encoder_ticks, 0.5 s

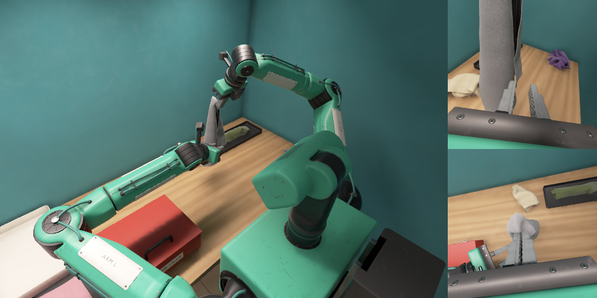R joints 125 46 -82 105 98 -101 61, 549 -216 395, 47 0 -88, -1 -100 0, 3. L joints 97 21 -86 113 66 -34 36, 516 -174 237, 27 -87 -42, -95 -30 0, 23. Torso joints 543. Base. Camera -63 374 841, 56 -56 -61, -69 -72 3
3469,2567,1115,3247,3160,899,2746,3,3149,2290,1072,3329,2798,1660,2456,23,543,0,0,2048

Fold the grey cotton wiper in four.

3469,2567,1115,3247,3160,899,2746,3,3138,2264,1069,3306,2780,1660,2461,23,543,0,0,2048
